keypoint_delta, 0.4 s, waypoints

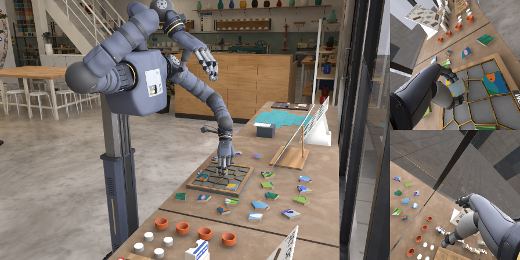R 3 139 1019, 0 100 0, 91 0 -41, 96, tips 15 -12 123, 21 106 124, 4 106 125, -13 107 122, -28 104 102. L 115 626 1399, 0 100 0, 7 0 100, 38, tips 16 -20 124, 24 -73 125, 6 -73 125, -10 -42 58, -22 -41 52. Camera 696, 0 29 96, 100 1 0

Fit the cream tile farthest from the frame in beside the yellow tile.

R500500500500500500500500500 L488514447512500481490500516t499493499i500504499m500503499r500501501l500500500
